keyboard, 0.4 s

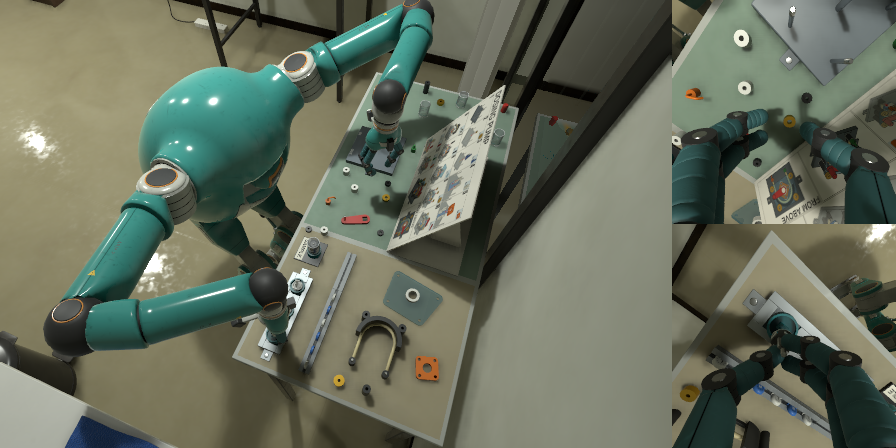R -135 896 263, -6 100 1, -38 -3 92, 0, tips 0 -7 145, 12 6 147, -12 4 146. L 114 853 686, 0 100 0, 94 0 35, 30, tips 0 24 145, 12 -23 147, -12 -23 147. Base. Camera 965, 0 86 51, 100 0 0

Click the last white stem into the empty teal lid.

R> a5 f9 s2 i1 e1 l1
